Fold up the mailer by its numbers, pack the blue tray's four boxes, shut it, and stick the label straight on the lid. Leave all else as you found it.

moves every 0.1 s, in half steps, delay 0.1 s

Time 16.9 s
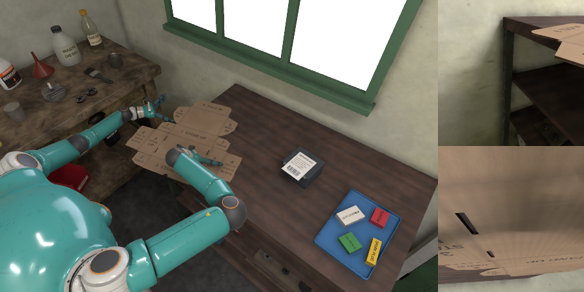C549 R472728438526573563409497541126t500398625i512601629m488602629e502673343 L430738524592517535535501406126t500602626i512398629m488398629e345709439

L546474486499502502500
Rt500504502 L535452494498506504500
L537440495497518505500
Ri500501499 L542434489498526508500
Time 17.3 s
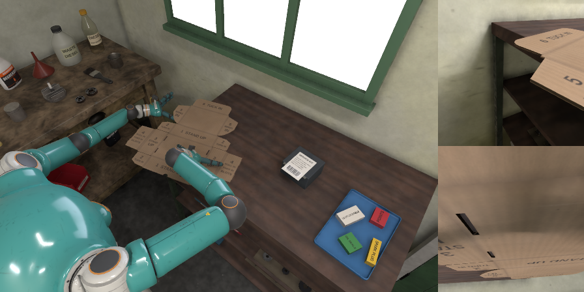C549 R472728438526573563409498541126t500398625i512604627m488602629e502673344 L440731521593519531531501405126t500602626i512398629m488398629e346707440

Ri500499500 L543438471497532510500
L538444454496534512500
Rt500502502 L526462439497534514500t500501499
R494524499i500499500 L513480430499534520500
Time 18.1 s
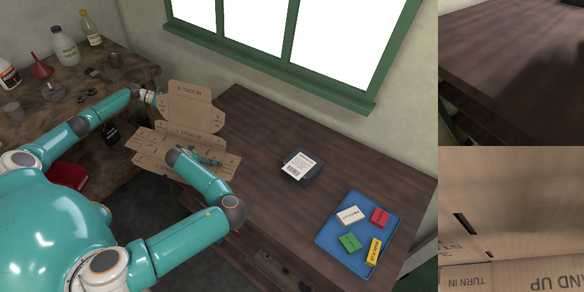C549 R471728438525573563408497539126t500398625i512602629m488602629e502673343 L449717497590541486484502401126t500600627i512398629m488398629e349692448

L485512456508508511500t500505496
L487520461507504508500t500505495
L487524468507504508500t500506495
L491524475508504506500t500505495
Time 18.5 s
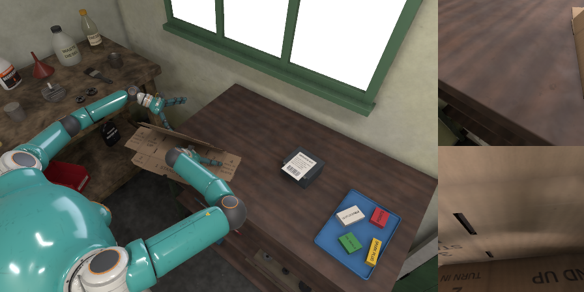C549 R471728438525573563408497539126t500398625i512602629m488602629e502673343 L446719487586549483478504402126t500600627i512398629m488398629e341691449

L493520483
Ri500501499 L494522486504504502500t500507494
Rt500504503 L500518496502502501500t500509492
L504510509501500498500t500510491
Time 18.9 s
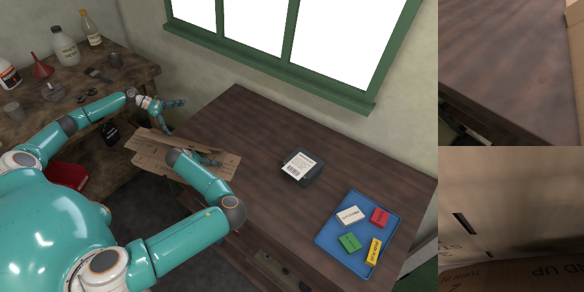C549 R471728438524573563408497539126t500398625i512603628m488602629e502673343 L445720485584551482477505403126t500598629i512398629m488398629e337691449

L509498525499498493500t500510491
L513490543497496489500t500510491
L514494559496492486500t500509491
L511504569494488486500t500504496i500501500m500501500
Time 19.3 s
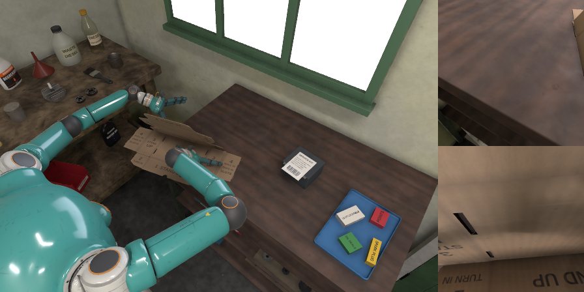C549 R471728438525573563408497539126t500398625i512603628m488602629e502673343 L447718491587546482479502402126t500602626i512398629m488398629e342691449

Ri500499500 L491520577496484491500t500502498
L467526578496480498500t500496503i500505503m500505503
L433516566500480509500t500495503i500503502m500503502
L405504551502482522500t500497503i500503502m500503502
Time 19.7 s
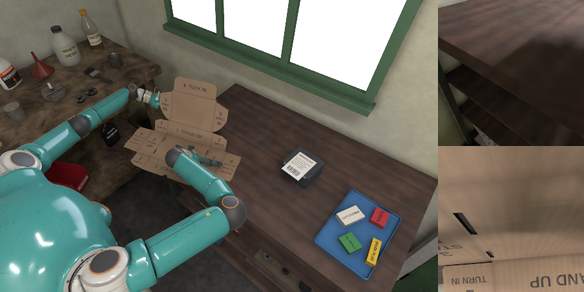C549 R471728438524573563408497539126t500398625i512602628m488602629e502673343 L443722507591541492492499400126t500601627i512401631m488401631e351691449

L391498544501484528500t500496504i500505503m500505503e412464512
L397496536501486528500t500496504
L440498520500492516500t500497502i500502501m500502501
L482502508t500490506i500507504m500507504
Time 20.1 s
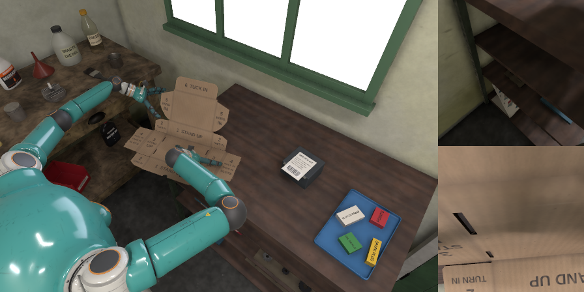C549 R471728438524573563408497539126t500398625i512602629m488602629e502673343 L420721515582558503503500400126t500596631i512406634m488406634e335685451

L501504503t500496502i500502501m500502501
Lt500493505i500505503m500505503
R500522500 L498500499499500502500t500501500i500501500m500501500
R500512500495502502500 L482490474500496509500t500502499i500502502m500502502
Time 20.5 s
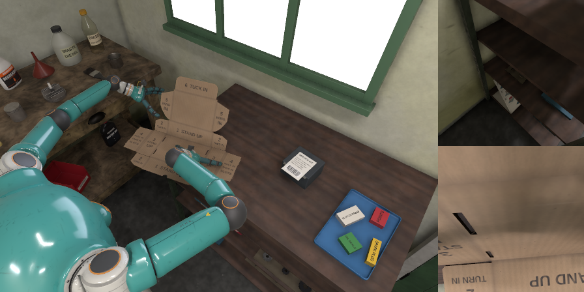C549 R471728438524573563408497539126t500398625i512602629m488602629e502673343 L419721515581558503503500400126t500589635i512410636m488410636e333684451

R502498501 L463482446500494516500t500504498i500499499m500499499
R505488503489504503500 L452476429499494520500t500498501i500502501m500502501
R514484508477504508500t500503503 L453472414501496523500t500497502i500501501m500501501
R518486509463504514500t500499500i500503498 L460472401507506524500t500496502i500504502m500504502
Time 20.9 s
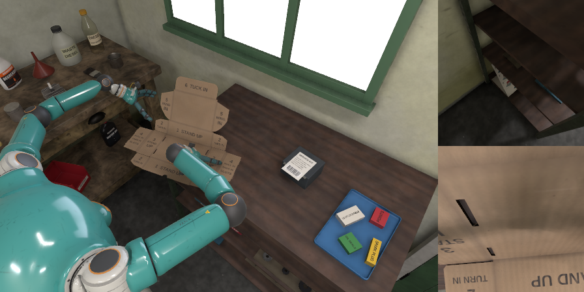C549 R472726438523579557408497540126t500401628i512599631m488602629e502671344 L411716503573568506508501400126t500591635i512411637m488411637e317677448

R520494513453504520500t500497498 L478474393516524525500t500502499i500499500m500499500
R521500516448504525500t500497497 L498476390524540527500t500499502i500504503m500504503
R520506513451502524500 L512480388530548525500i500503503m500503503e496458498
R517510511458502519500 L516478386532554524500t500496503i500504503m500504503
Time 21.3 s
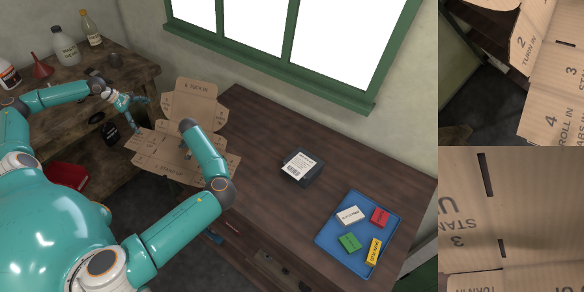C549 R476725440510596525410498544126t500399626i512603628m488602629e495665353 L407711479559581505486516402126t500590636i512413639m488413639e305663444

R511516506474502511500 L515478388532554524500t500494504i500505503m500505503
R505524503488502505500 L515482390534554525500t500492504i500505502m500505502
R504528500 L522490396534554525500t500499501i500501501m500501501
R503526499 L526502409532554526500t500496502i500503502m500503502
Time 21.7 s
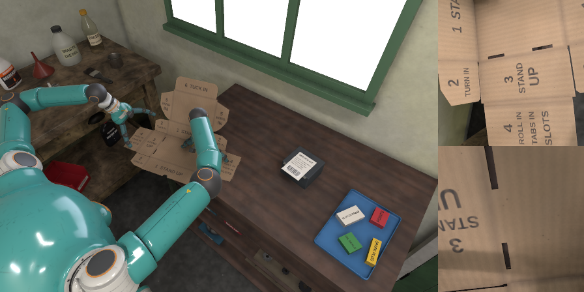C549 R477729441503600508411499545126t500398625i512603628m488602629e485666362 L410706455545589506444533424126t500583641i512419642m488419642e308659446

R503522499500500500500 L533518422532554526500
L539528432532552524500t500496503i500504503m500504503
Ri500498501 L539530435532552524500i500503502m500503502
Ri500498502 L538530434534552525500t500497502i500503502m500503502
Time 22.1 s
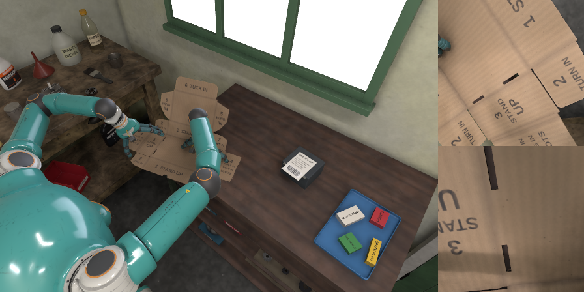C549 R478729441504600508411500545126t500398625i512604627m488603628e485667363 L417710438531594514414534463126t500580643i512421644m488421644e326665452

Ri500498502 L537532436534552525500t500494502i500506502m500506502e613516506
Ri500498502 L538532437534554525500t500499500i500502501m500502501
Ri500497502 L538532434534554525500t500499500i500502501m500502501
Ri500496503 L538532434532552524500t500500501e618490479
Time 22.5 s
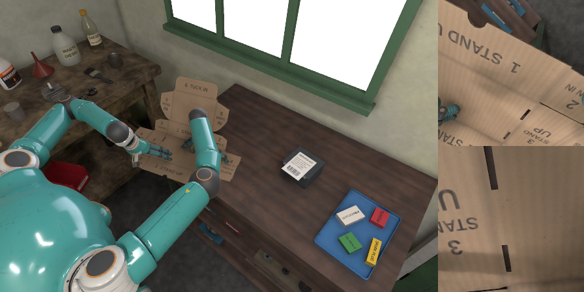C549 R478729441504600508411500545126t500398625i512604627m488603628e485666363 L425717424522594528402520509126t500576644i512425646m488425646e351670454

L538532434532552524500e619458473
L531526446530544520500t500499501e606448468
Ri500496503 L516516470516526513500e560468477
Rm500499501 Lt500499500
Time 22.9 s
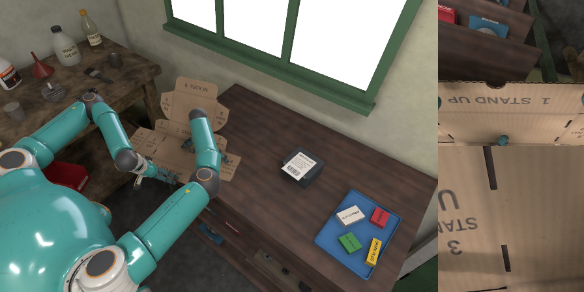C549 R477729441503600508410499545126t500398625i512603628m488603628e485666363 L432723411519589542411497546126t500576645i512426646m488426646e377663448

L501502503
hold
L502502501500500500500
Rt500500501
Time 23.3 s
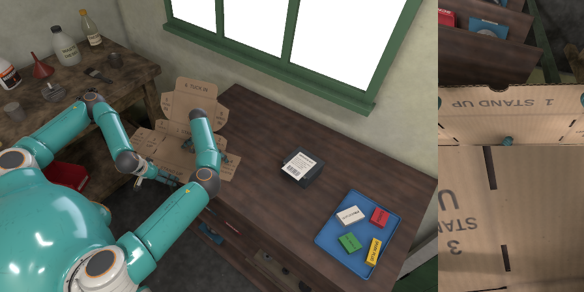C549 R477729441503600508410499545126t500398625i512603628m488602629e485666363 L432723411519589542411497546126t500575645i512426646m488426646e379662447

Ri500496503 L500522500500498500500
L497552496500496500500
L501556503505496498500
Rt500502502 L505546516512498495500
